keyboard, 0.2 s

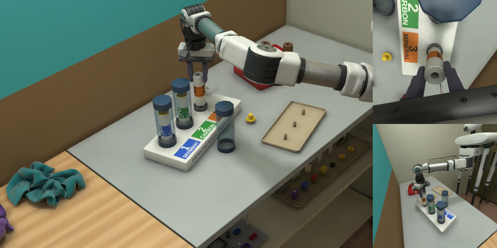R -37 938 1539, 0 100 1, -98 -1 21, 35. Base. Camera 1949, -5 59 81, 100 8 0

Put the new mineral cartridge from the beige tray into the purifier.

> f12 x35
